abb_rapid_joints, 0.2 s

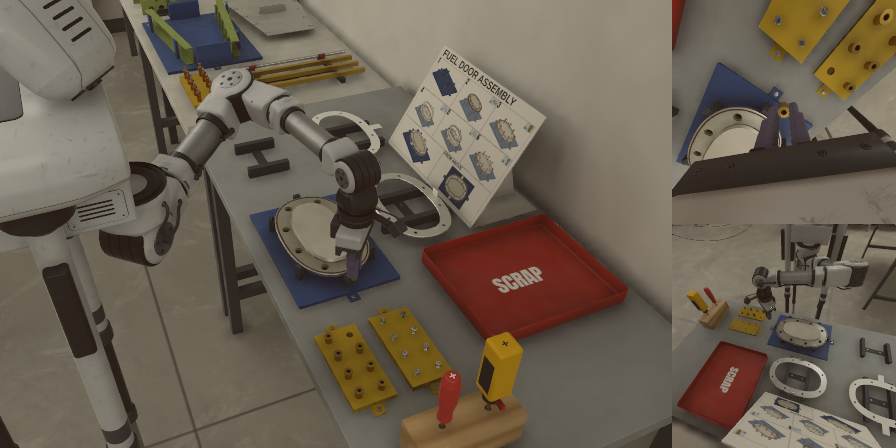R joints -46 107 82 123 72 87 -37, 610 -122 948, 0 0 -100, -65 -76 0, 16. Torso joints 588. Base. Camera 191 -951 1788, 33 71 -62, 91 -41 1
MoveAbsJ [-46.1,106.7,81.9,123.4,71.5,87.4,-37.3], vmax, fine, tool0;
g_MoveTo 15.7;
Set_torso [588.1];
Set_base [0.0,0.0,0.0];

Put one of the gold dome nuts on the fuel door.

MoveAbsJ [-51.7,105.5,82.2,120.9,72.8,88.7,-29.4], vmax, fine, tool0;
g_MoveTo 0.0;
